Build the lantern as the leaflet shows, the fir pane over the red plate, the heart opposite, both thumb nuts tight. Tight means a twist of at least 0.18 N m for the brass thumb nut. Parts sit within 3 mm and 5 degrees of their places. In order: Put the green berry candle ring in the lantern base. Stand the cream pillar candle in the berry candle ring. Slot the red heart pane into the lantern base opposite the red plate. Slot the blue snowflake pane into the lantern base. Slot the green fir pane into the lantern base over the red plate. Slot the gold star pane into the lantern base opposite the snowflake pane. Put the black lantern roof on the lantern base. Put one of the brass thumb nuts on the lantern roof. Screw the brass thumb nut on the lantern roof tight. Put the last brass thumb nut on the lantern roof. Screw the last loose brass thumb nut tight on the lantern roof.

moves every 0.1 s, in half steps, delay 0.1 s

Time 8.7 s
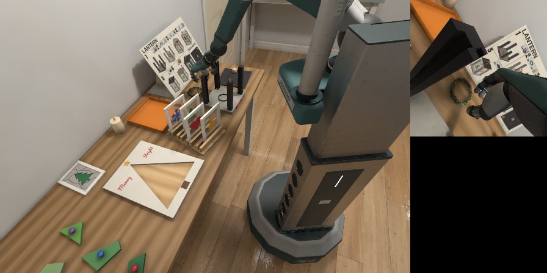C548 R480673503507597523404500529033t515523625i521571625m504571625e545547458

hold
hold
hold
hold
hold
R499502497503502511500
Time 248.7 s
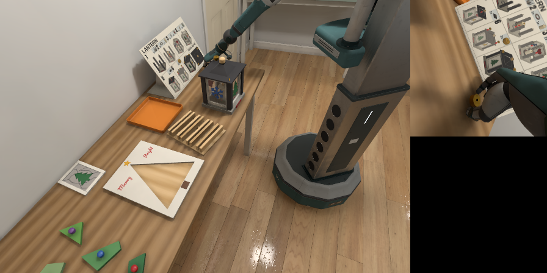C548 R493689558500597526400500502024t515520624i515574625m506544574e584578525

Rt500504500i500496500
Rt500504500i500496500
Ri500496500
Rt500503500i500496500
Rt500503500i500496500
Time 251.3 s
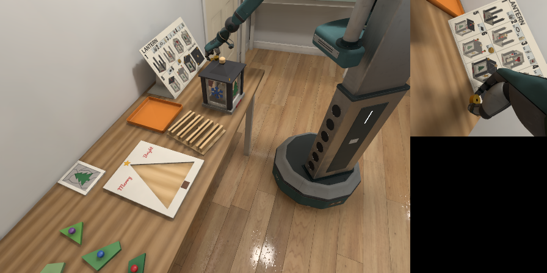C548 R498667556500597526400499502011t515528624i515564625m506545563e590554523

R546400481501498498500
R546402476
R543404464499496497500
R542412450499494497500
R536426431498490499500
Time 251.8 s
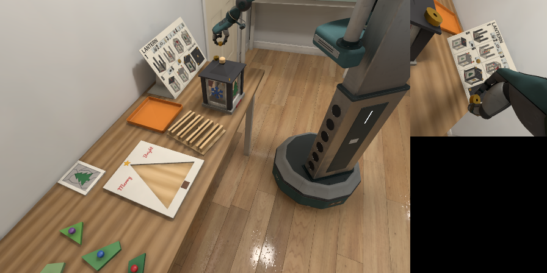C548 R510641548499596526400500499011t515528624i515564625m506545563e604530516

R530438416500488500500
R524454405501484498500
R523468395499482497500
R519484388498480499500
R518494388500480500500
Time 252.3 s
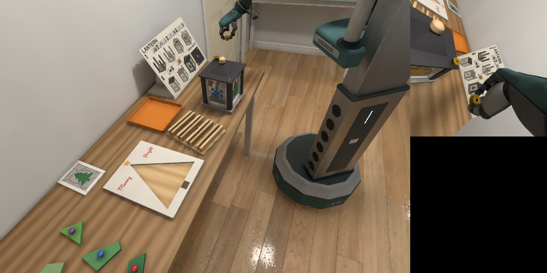C548 R517629524496596526401500486011t515528624i515564625m506545563e614519505

R522498388500478500500
R526500388498478499500
R531500388498478499500
R535500388498478499500
R541500390500478500500
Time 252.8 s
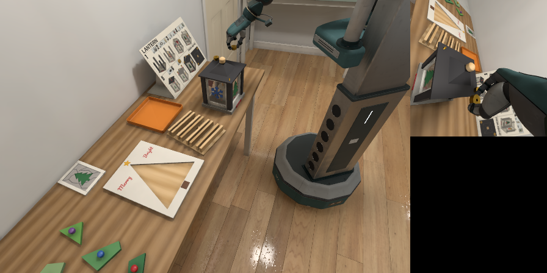C548 R525628493490596525407500464011t515528624i515564625m506545563e619515495

R544500392500478500500
R542502393498478499500
R529506396498478499500
R486514409500484500500
R440522429499490502500
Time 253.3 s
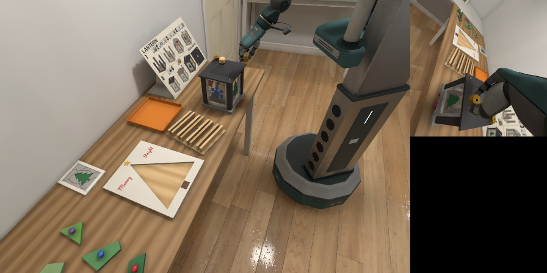C548 R533629469486596523414500448011t515528624i515564625m506545563e620514487

R411530450
R412530466500498500500
R445528481
R480524492
R496512498
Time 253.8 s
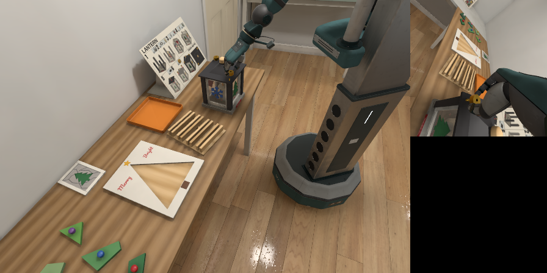C548 R515637459486596522416500445011t515528624i515564625m506545563e607525482

R500504500t500511497i502489497
hold
hold
R500500500
R497502501
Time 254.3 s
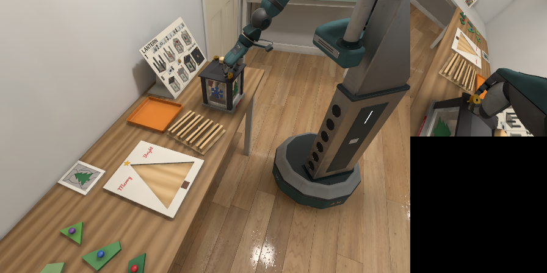C548 R515638459485596522416499445011t515529624i516564625m506545563e606526482

R497504501
R500504500
R500504500
R500504500
R500502500
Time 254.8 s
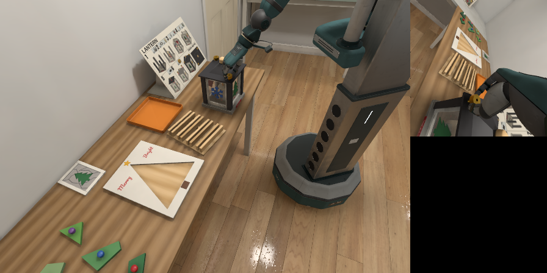C548 R514639459485596522416499445011t515529624i516564625m506545563e605526482

hold
hold
R502502501
R502504501
R500506500
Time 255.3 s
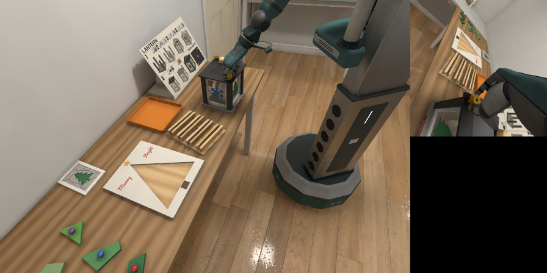C548 R514640459485596522416499445011t515529624i516564625m506545563e605527482

R500504500498502499500
R499502502493510496500
R499502502489516494500
R498500504486520493500
R496500503486520493500
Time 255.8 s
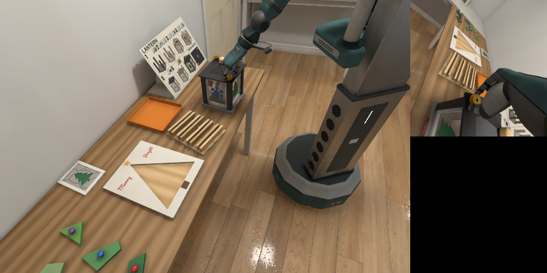C548 R514640459489598517412499452011t514529624i516564625m506545563e605527482

R496500503488518494500
R498500504489516494500
R498500504493512496500
R499500502496506498500t502508498i501493498
Rt500503499i500497499
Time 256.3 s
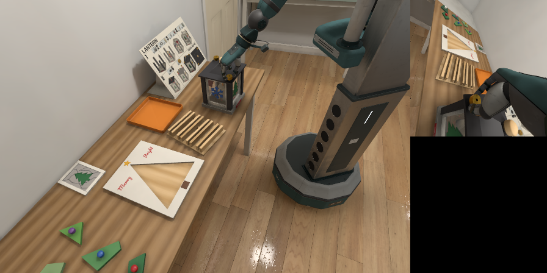C548 R514640459496600509406499465011t514528624i516563625m506545563e604527483

Rt500499500i500501500
Rt500497500i500503500
Rt500498500
hold
Ri500502500m500499502
R500500500m500499506
Rt501500500m500498507
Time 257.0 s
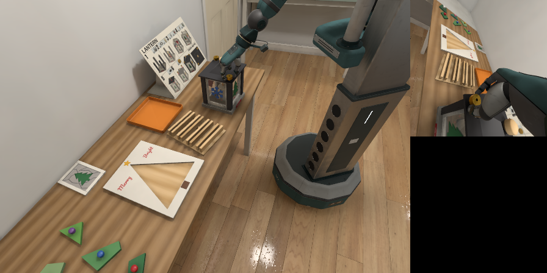C548 R514641460496600509406499466015t514525624i516568625m506544567e604528483

Ri499501500m500499507
Rm500500506
R500500500497502501500m500500502
R502500496494508499500m500501502
R504498493490512497500
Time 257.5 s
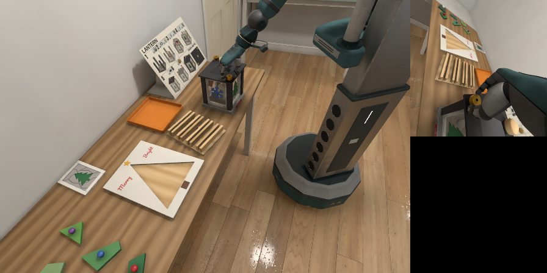C548 R514641459497600507405499468016t515525624i515569625m506543573e604528483

R503498490488514496500
R506500489489514494500m500500501
R516500495493508496500
R527500500
R517500506500502500500
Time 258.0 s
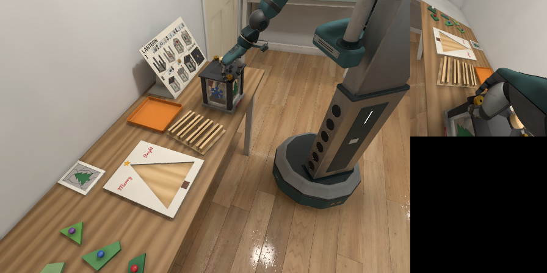C548 R517641457500600500403500477016t515525624i515570625m507543574e606526482

R498500512t500499501
R491500518500504500500
R492500520
R498500521500504500500i499496500
R501500523
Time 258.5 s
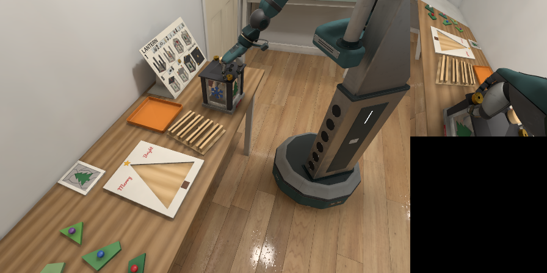C548 R516640460499600499402499479019t515524625i515573626m507543574e605526484

R506500523501504498500i500493499
R503500520i501492499
R478500509500502500500i501491499
R453500496i501491499
R465500489500498500500i500497499
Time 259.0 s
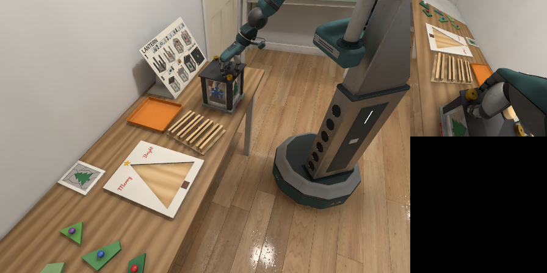C548 R512640463500600500402500482015t515524625i515565625m507543574e603528485

R494500486i500502500
R510498485499498502500t502504499i500504500
R509500482500496500500t504505499
R503500481500496500500t506505499
R500500482t506506499
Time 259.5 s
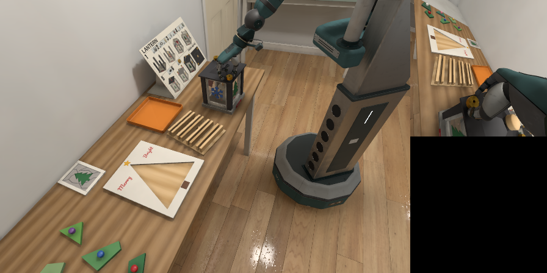C548 R512641459500600500402500479021t512520625i515568625m507543574e603529483

R497500480499498502500t507508499
R496500482500496500500t505509499
R523500494t504510499
R548500507t501509499
R536498514499502502500t499502500
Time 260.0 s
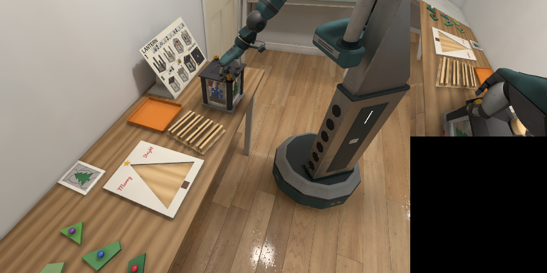C548 R516641457500600500403500477012t519529624i515568625m507543574e605527482

R506498514t497497500
R490500515501502498500t497496501
R492500520501504498500
R497500523500504500500t499498500
R501500523500504500500i499496500
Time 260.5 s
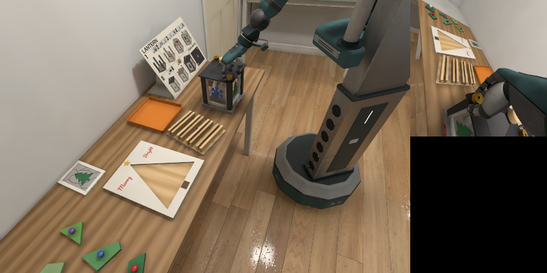C548 R516641460500600500402499479018t516525625i516573626m507543574e605526484

R505500521500504500500i499494500
R503500520i499492499
R478500509
R453502496i501491498
R465502489i500497499
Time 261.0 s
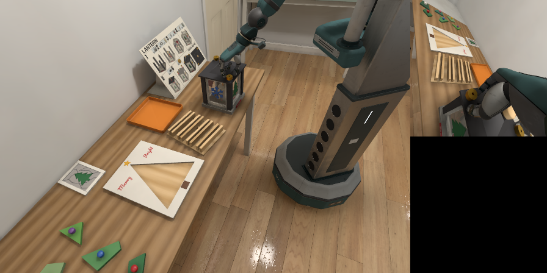C548 R511641463500600500402500481015t516525624i515566625m507543574e603529485

R496500487500498500500i500502500
R510498485t502504500
R509498482500498500500t504505500i500503501
R503498481500498500500t505505500
R498500481500496500500t505506500
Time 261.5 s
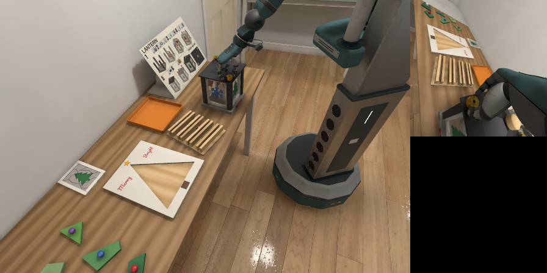C548 R512641459500600500402500479021t512520625i515569625m507543574e603529483

R495500479t506508500
R498500481499498502500t505509499
R523500494t503511499
R548498507t501509498
R536498514t499502499
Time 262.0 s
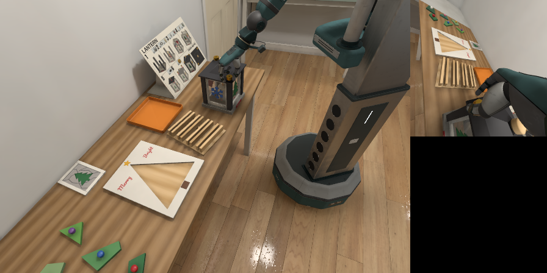C548 R516641457499600499403499477012t518529624i515569626m507543574e605527482

R506500514500502500500t498497500
R490502515t497495500
R492500520501504498500t498496501i500497499
R498500521
R502502521500504500500i499495499
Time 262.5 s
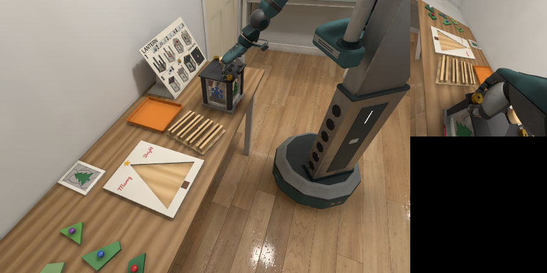C548 R516641460500600500402499479019t515525625i515573626m507543574e605526484

R504502522500504500500
R503500520i500492499
R478500509501502498500
R453500496i501492499
R465500489500500500500i500497499
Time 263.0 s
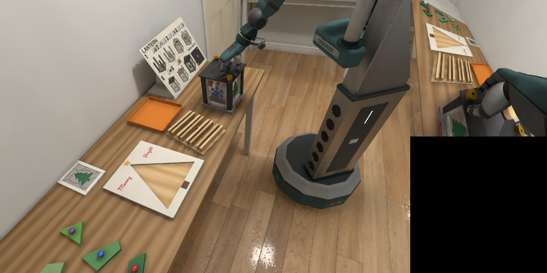C548 R511641463500600500402500481016t515524625i515566625m507543574e603529485

R496500487499498502500i500502500
R510498485t502504499
R509500482500496500500t504505499i500503501
R503500481t505505499
R498498481500498500500t506506499
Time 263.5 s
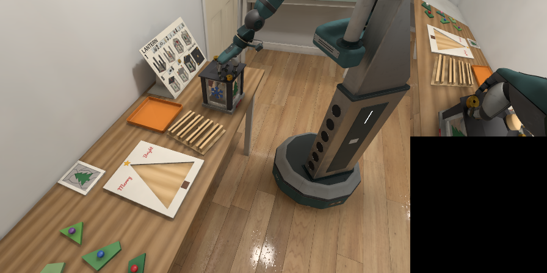C548 R512641459500600500402500479021t512520625i515568625m507543574e603529483

R497498480499498502500t506508499
R496498482499498502500t505510499
R507500495t503510499
R520500508500500500500t502509499
R516498517500502500500t500507499
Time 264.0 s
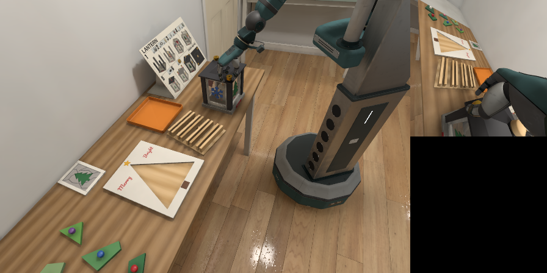C548 R513641457500600500403499478013t518528624i515569626m507543574e604528482

R505500521t499501500
R498500512500502500500t497496501
R499500506
Rt495496500
hold
